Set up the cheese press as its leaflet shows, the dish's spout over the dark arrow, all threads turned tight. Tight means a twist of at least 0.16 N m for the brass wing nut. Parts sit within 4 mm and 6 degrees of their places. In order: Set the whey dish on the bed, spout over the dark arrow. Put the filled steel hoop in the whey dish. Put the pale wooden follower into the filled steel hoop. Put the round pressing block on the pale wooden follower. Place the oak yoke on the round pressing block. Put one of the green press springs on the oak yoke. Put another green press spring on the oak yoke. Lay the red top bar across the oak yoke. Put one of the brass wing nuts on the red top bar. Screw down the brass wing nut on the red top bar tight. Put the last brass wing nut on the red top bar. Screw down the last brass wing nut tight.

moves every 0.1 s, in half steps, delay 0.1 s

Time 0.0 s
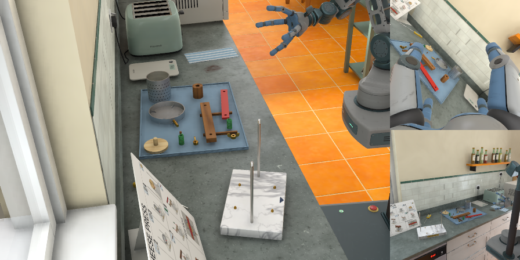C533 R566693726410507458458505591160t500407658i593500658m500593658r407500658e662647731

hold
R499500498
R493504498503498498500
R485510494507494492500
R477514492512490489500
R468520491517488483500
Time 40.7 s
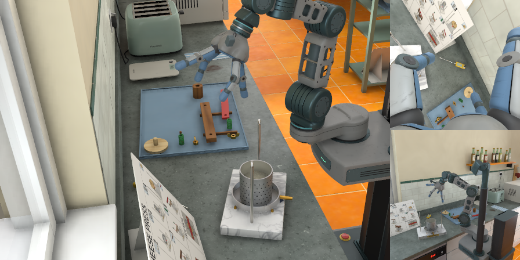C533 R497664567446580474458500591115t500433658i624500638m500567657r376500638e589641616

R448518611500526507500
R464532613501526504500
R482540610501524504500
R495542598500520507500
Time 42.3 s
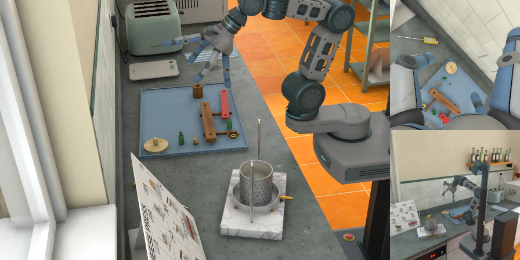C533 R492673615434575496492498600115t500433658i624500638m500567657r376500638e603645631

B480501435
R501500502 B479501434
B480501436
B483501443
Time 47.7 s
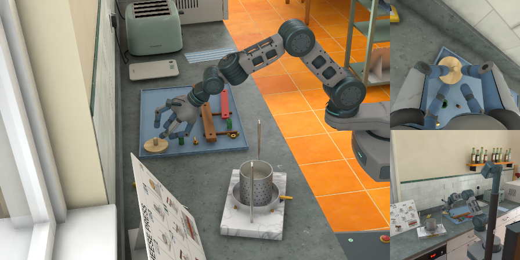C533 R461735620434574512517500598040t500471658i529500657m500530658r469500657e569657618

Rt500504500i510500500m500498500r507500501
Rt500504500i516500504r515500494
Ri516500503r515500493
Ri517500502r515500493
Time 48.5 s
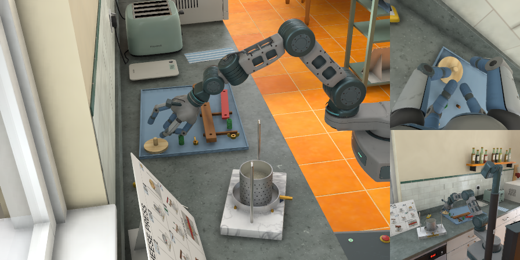C533 R461735620434574512517500598033t500476657i560500661m500528658r498500645e569657618

Ri514500499r512500490
Ri511500499r511500489
Ri508500500r511500489
Ri506500500r510500488
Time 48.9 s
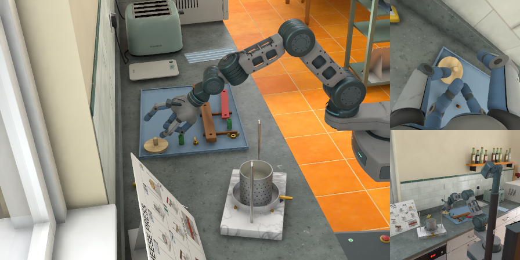C533 R461735620434574512517500598033t500476657i575500660m500528658r512500632e569657618

Ri506500500r509500488
R498500501i506500499r509500487
R490510503i506500499r507500488
R479522505i506500499r505500490
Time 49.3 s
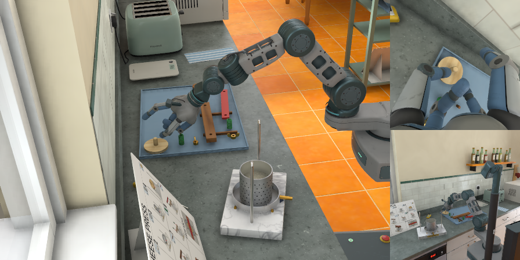C533 R461736620434574512517500598033t500476657i582500660m500528658r522500618e568657618

R469532505i505500499r502500492
R466534505i505500499r501500493
R472530503i505500499r500500494
R481522504r500500494
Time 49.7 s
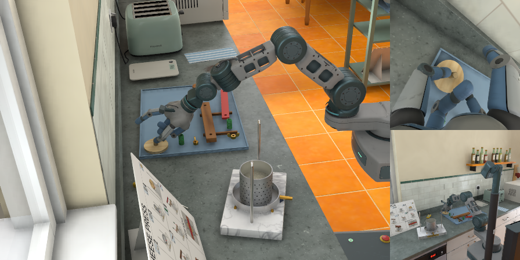C533 R454743621435575512518500598033t500476657i588500659m500528658r524500609e562664618

R490512503i504500499r500500494
Ri504500499r500500494
Rr500500494
Rr499500495
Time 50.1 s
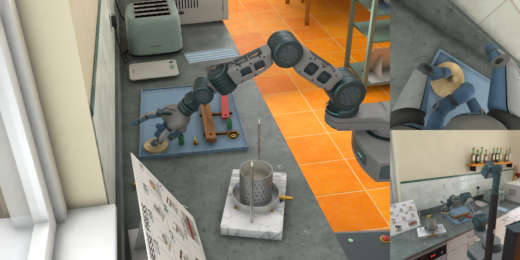C533 R453744622434574512517500598033t500476657i593500657m500528658r524500602e561665618

Rr499500496
Rt500508500m500493501
hold
Rm500493501
Rm500493500
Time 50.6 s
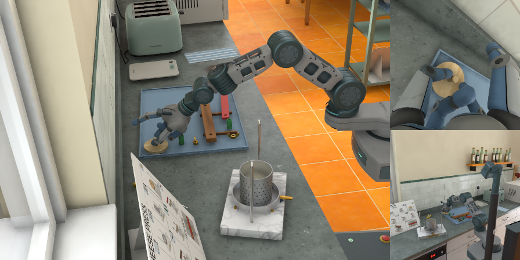C533 R453744622434574512517500598021t500482658i593500657m500523659r523500598e561665618

Rm500493500
Rm500492499
Rm500493499
Rt500501500m500491498
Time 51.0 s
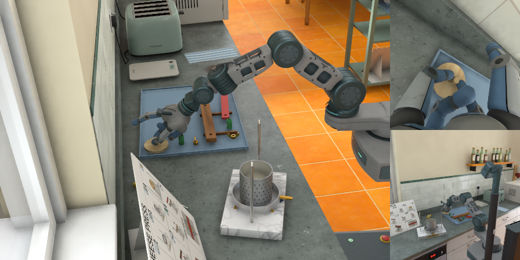C533 R453744622434574512517500598014t500483657i593500657m500516659r523500598e561665618

Rt500502500m500490497
Rm500488495
Rt500505498m500487493
Rt500507497
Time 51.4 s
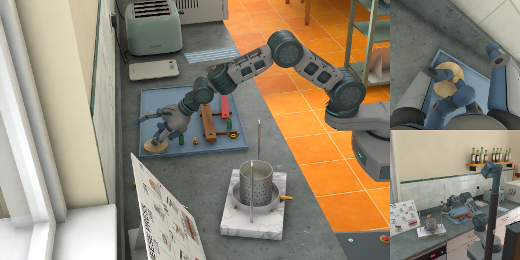C533 R453744622434574512517500598012t500482659i593500657m500513659r523500598e561665618

Rt500509496m500489494
hold
hold
hold
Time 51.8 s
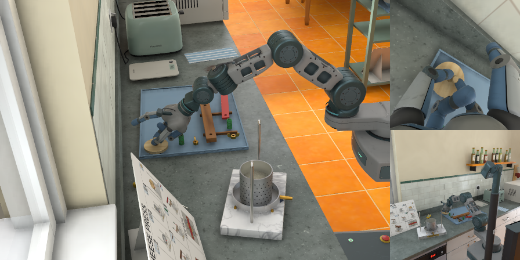C533 R453744622434574512517500598011t500483658i593500657m500513659r523500598e561665618

R498500501
hold
hold
hold
R500472497500498500500
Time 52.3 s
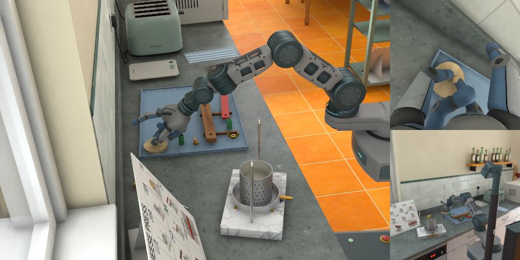C533 R453744622434574512517500598011t500483658i593500657m500513659r523500598e561665618

R504442492
R517414473497496502500
R534404448496492501500
R552410429494488499500
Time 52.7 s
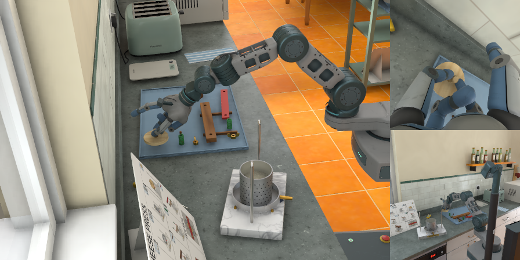C533 R456728616433574508514502599011t500483658i593500657m500513659r523500598e568658617

R568422420494484499500
R577434413496484501500
R582440409497484500500
R584444408496486498500
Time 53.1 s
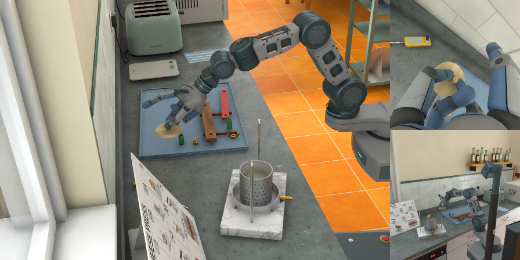C533 R471714598432573498503505600011t500483658i593500657m500513659r523500598e584647614

R585446410496486498500
R585448410496488498500
R585448407499490498500e562484489
R585450407499492498500
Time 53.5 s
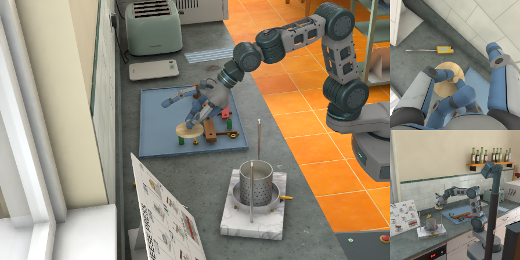C533 R489702579433573491494507600011t500483658i593500657m500513659r523500598e598642611

R588454407499494498500
R592458409499494498500
R597464409502494499500
R601474415504494499500
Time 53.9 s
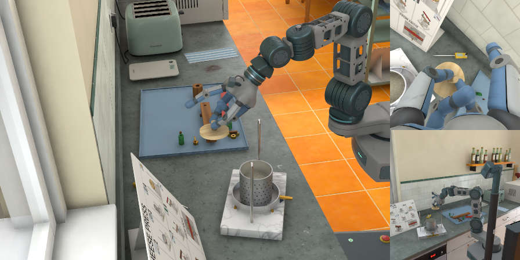C533 R508693560433573487489508599011t500483658i593500657m500513659r523500598e610641608

R608488420508494501500
R612506427511492502500
R608526435510494500500
R572558452507500500500
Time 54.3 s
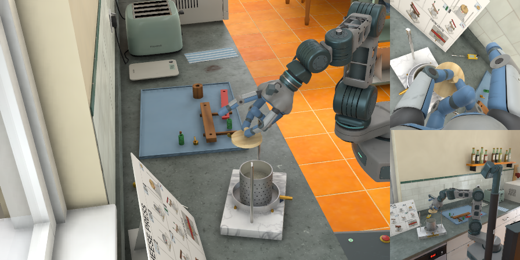C533 R531694545433573488484502599011t500483658i593500657m500513659r523500598e619640605

R528582467504504499500
R491576482
R476550491
R482524499
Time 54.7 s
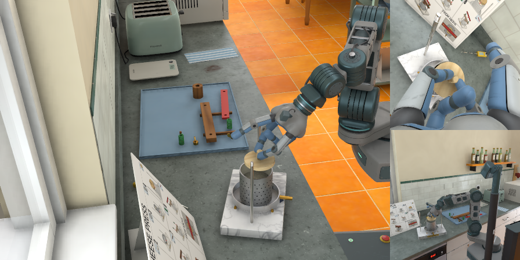C533 R532708540433574491486500599011t500483658i593500657m500513659r523500598e616640598

hold
hold
R500498500
hold
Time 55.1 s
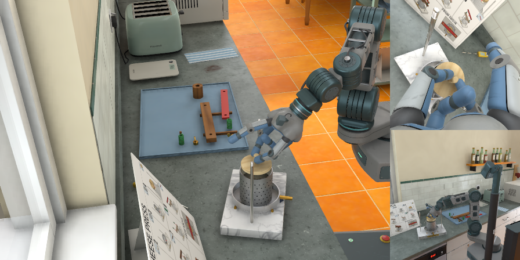C533 R531709540433574490486500599011t500483658i593500657m500513659r523500598e616640598

R498502501
R498506501499502498500
R500508500
R500510500
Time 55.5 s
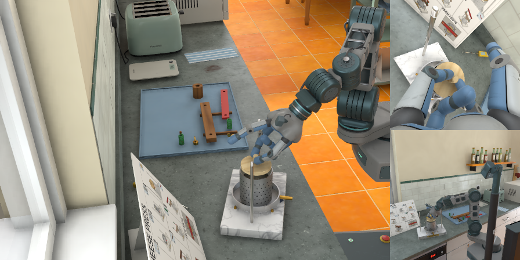C533 R531710540434574491486500599011t500483658i593500657m500513659r523500598e615641597

R500510500
R500510500
R500510500
R500510500
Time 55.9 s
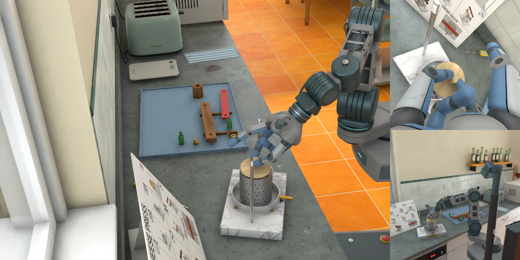C533 R531713540434574491486501599011t500483658i593500657m500513659r523500598e615641597

R500510500
R500510500
R500510500
R501510502
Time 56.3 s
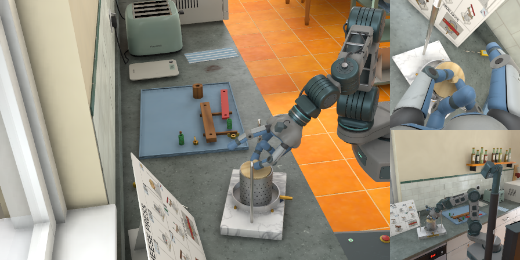C533 R531714540434574491486500599011t500483658i593500657m500513659r523500598e615641596

R501510502
R500510500
R500512500
R500512500
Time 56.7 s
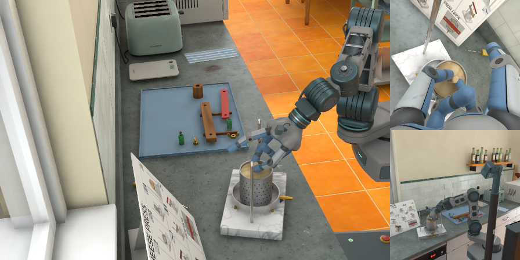C533 R531717540434574491486500599011t500483658i593500657m500513659r523500598e614641595

R500510500
R500510500
R500510500
R501510502
